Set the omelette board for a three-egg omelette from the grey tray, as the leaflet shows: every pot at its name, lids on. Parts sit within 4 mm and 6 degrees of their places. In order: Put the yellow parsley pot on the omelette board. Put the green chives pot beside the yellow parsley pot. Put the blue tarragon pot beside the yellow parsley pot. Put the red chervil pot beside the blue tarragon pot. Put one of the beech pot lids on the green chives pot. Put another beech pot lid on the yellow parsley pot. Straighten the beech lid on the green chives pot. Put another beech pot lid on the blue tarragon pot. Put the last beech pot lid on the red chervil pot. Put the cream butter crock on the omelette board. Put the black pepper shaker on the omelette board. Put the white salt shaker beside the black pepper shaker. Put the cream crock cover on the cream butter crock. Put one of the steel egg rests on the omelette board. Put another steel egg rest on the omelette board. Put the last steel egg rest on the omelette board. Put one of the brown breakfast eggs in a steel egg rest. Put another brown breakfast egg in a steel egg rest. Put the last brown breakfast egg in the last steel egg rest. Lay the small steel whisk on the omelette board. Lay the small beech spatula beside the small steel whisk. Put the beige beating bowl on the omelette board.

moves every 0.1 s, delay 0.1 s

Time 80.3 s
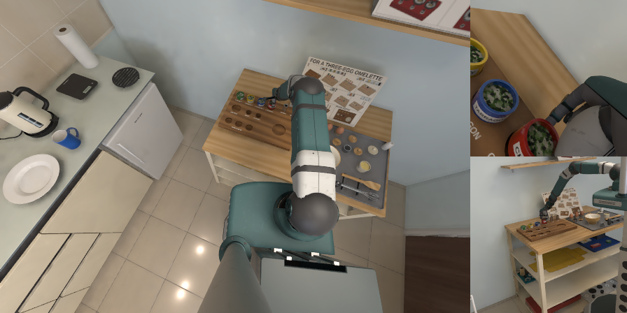C567 R561722435500600500510500600029t515516624i515575625m506545563e557606346

R500506500
R500506500
R500505500
R500505500
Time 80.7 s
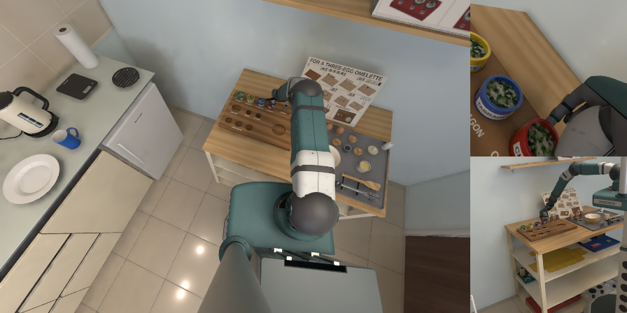C567 R561725436500600500510500600029t515516624i515575625m506545563e557608346

R500505499
R500504499
hold
hold
R500501500t501508499i501492499
